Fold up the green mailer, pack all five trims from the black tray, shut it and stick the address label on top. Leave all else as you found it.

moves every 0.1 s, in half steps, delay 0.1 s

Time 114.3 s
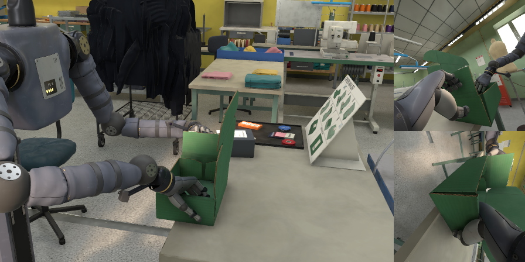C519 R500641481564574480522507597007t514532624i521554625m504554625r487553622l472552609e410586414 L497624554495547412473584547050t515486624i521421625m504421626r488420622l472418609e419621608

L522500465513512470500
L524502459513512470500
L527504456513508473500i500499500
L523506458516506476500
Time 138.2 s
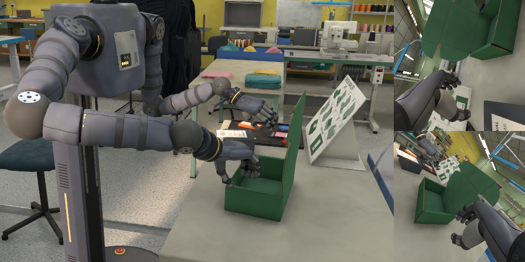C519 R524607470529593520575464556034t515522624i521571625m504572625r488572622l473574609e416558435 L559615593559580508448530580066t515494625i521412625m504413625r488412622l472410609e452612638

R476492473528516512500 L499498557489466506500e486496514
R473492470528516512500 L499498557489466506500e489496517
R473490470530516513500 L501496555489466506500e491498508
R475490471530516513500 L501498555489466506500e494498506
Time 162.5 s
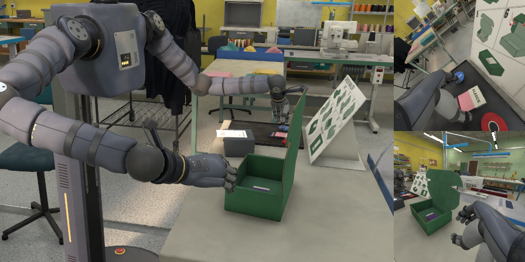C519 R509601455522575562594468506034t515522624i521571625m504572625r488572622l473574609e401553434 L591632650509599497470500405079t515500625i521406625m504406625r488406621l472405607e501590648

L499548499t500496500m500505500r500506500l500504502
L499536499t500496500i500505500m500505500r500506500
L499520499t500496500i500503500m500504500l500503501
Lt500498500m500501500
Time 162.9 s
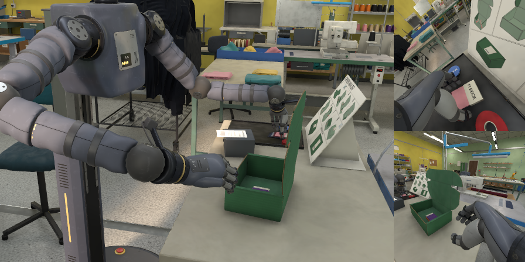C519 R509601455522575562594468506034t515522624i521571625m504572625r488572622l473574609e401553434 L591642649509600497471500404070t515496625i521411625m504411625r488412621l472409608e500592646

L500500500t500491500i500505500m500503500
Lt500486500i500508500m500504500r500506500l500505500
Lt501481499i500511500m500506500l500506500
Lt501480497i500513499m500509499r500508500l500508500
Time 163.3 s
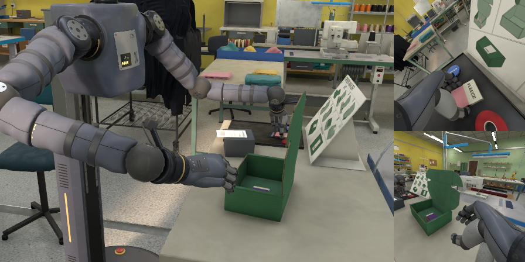C519 R509601455522575562594468506034t515522624i521571625m504572625r488572622l473574609e401553434 L591642649510599497471500404054t516485625i521418625m504415625r488416621l473415609e500592646

Lt501481497i500514499m500510499r500503500l500507500
Lt500481496i499515498r500503500l500506500
L500492500r500503500
L500482500t500480496
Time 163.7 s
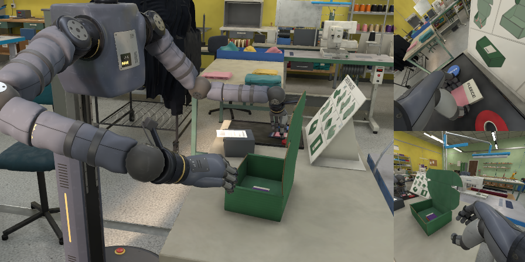C519 R509601455522575562594468506034t515522624i521571625m504572625r488572622l473574609e401553434 L591642649509600497471500404051t516485624i521420625m504418625r488417621l473422609e500592646

L501462501
L500450500
L500464500
hold
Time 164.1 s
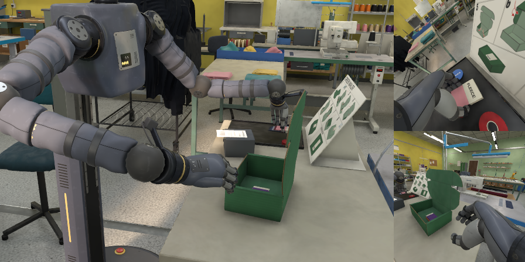C519 R509601456522575562594468506034t515522624i521571625m504572625r488572622l473574609e401553434 L591633649510599497471500404051t516485624i521420625m504419625r487418621l473423609e500591647

hold
hold
hold
L494470486500510500500e496496516
L489440472500520500500e494494525
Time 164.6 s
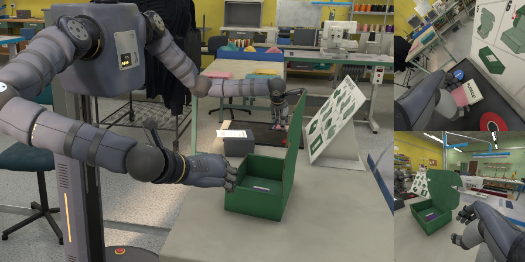C519 R509601456522575562594468506034t515522624i521571625m504572625r488572622l473574609e401553434 L591632649509600497471500404051t516485624i521420625m504419625r487418621l473423609e500591647

L485422459500528500500e494492523
L482418445500532500500e497492517
L477436428500534500500e497498508
L471462413500536500500e496506499
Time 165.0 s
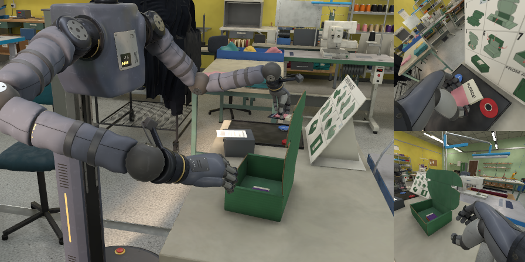C519 R509601456522575562594468506034t515522624i521571625m504572625r488572622l473574609e401553434 L587615638509599495451500413051t516485624i521420625m504419625r487418621l473423609e499589652

L468482405499534501500e496512487
L468494399499532501500e496514479
L467500398500532500500e497514475
L467500398500532500500e499514473
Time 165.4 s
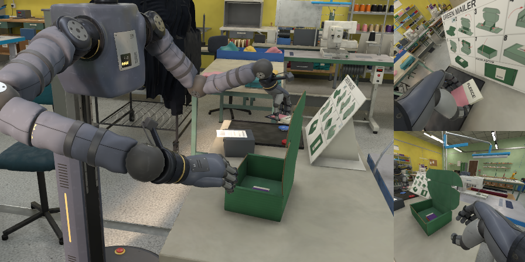C519 R509601455522575562594468506034t515522624i521571625m504572625r488572622l473574609e401553434 L580612617508599493430500429051t516485624i521420625m504419625r487418621l473423609e498592650

L467500398499532501500t499479496e502512470
L468498399499532501500
L467498398499532501500
L467498398499532499500
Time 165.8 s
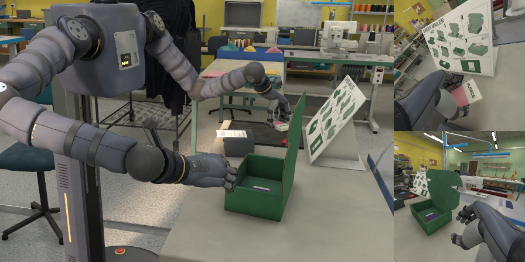C519 R509601455522575562594468506034t515522624i521571625m504572625r488572622l473574609e401553434 L572612594505600492415500448051t515485624i521420625m504419625r487418621l473423609e499594643

L468500399499532499500
L467500401500532500500e510504459
L466500399499532501500e512502458
L467498398499532501500e510502453
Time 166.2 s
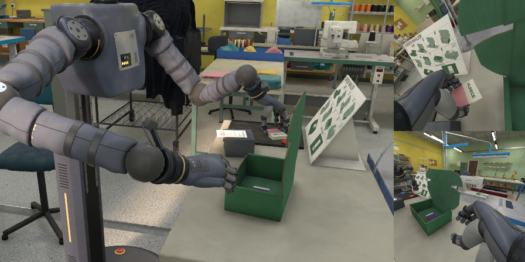C519 R509601455522575562594468506034t515522624i521571625m504572625r488572622l473574609e401553434 L565612572503600491404500471051t515485624i521420625m504419625r487418621l473423609e500596634

L468498399500532500500
L468498399500532500500
L467500398499532501500
L467500398497532500500
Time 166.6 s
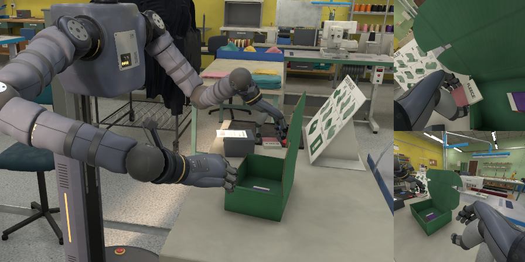C519 R509601455522575562594468506034t515522624i521571625m504572625r488572622l473574609e401553434 L557612549500600490400500495051t515485624i521420625m504419625r487418621l473423609e502596622

L467498398499532499500e519484454
L466498399500532500500e529472458
L467500401499530501500e519478451
L470508404497530500500e503486446
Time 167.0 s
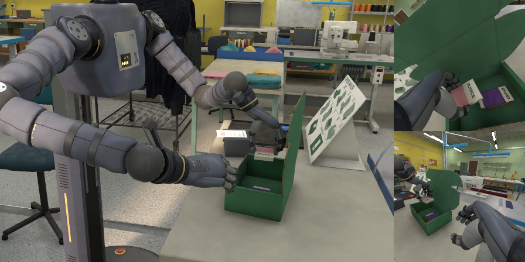C519 R509601455522575562594468506034t515522624i521571625m504572625r488572622l473574609e401553434 L550612526498600491402500520051t515485624i521420625m504419625r487418621l473423609e506593611

L475538423499524499500e489500460
L484570449500516500500e482512479
L492588477499508501500e477520497
L499586496e477522508
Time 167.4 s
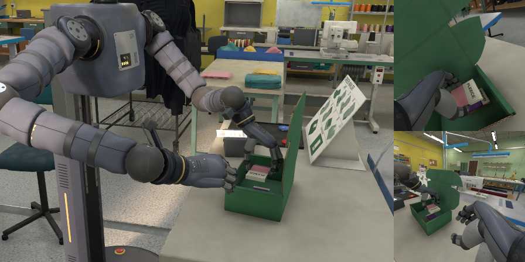C519 R508601455522575562594468506034t515522624i521571625m504572625r488572622l473574609e401553434 L544622511496600491406499535051t515485624i521420625m504419625r487418621l473423609e504592601

L501568504
L500542503t500484498i500510499m500505499
L499520501t500495500i500503500m500502500r500501500
Lt500501500i500499500m500499500r500499500l500499500
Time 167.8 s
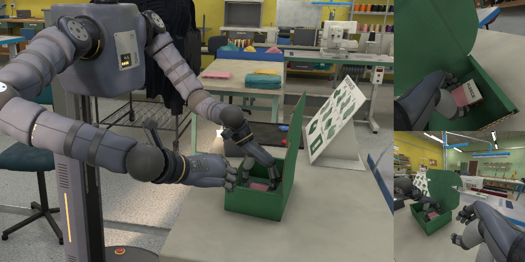C519 R509601456522575562594468506034t515522624i521571625m504572625r488572622l473574609e401553434 L544635511496599490406500535051t515486624i521420625m504419625r487418621l473423609e501596602

L501502501t500502500i500498500m500498500r500497500l500497500
L501500501t500503500i500496500m500496500r500496500l500496500
Lt500503500i500496500m500495500r500495500l500495500
Lt500506500i500495500m500495500l500490500
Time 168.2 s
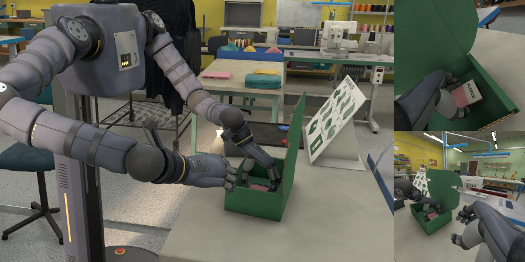C519 R509601455522575562594468506034t515522624i521571625m504572625r488572622l473574609e401553434 L544635511496599490406500535059t515489625i521416625m504415625r487414622l473419609e500596602

Lm500498500r500498500l500493500
L500498500
L500474500l500498500
L500444500l500498500
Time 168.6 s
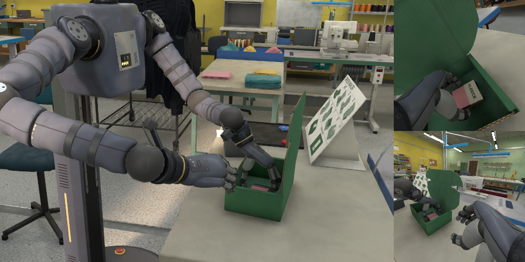C519 R509601455522575562594468506034t515522624i521571625m504572625r488572622l473574609e401553434 L544635511496599490406500535066t515494625i521413625m504413625r487412622l473412609e500596602

L501418504
L503406509t500502500i500497500m500497500r500498500l500498499
L512422535t500505500i500494500m500494500r500495500l500496498e529480522
L522452571503500500500i500495500m500495500e525488554
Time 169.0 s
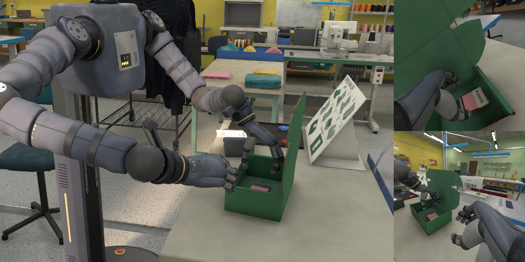C519 R509601455522575562594468506034t515522624i521571625m504572625r488572622l473574609e401553434 L545616512496599490406500535068t515495625i521411625m504411625r487411622l473411609e504593601

L530478594l499495498e515498575
L532494601e505502585
L532500601501500499500e502500588
L532502598e499494588
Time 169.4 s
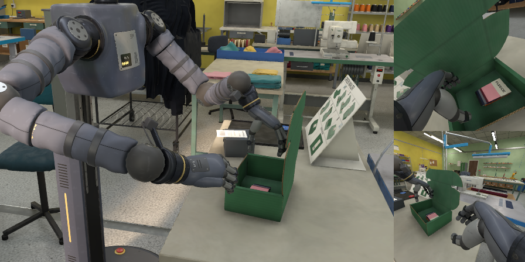C519 R509601456522575562594468506034t515522624i521571625m504572625r488572622l473574609e401553434 L552612533497600491406500535076t515499625i521407625m504408625r487407622l473409609e508592617

L533502599503500500500
L533500602
L532500601503500500500
L532502601
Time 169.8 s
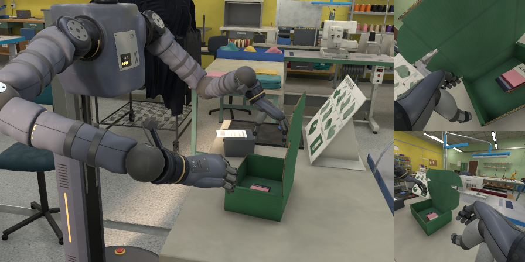C519 R509601455522575562594468506034t515522624i521571625m504572625r488572622l473574609e401553434 L559612555497600493406500535076t515499625i521407625m504407625r487407622l473409609e507590636

L532502601
L532500601501500499500
L532500601
L532500601503500500500
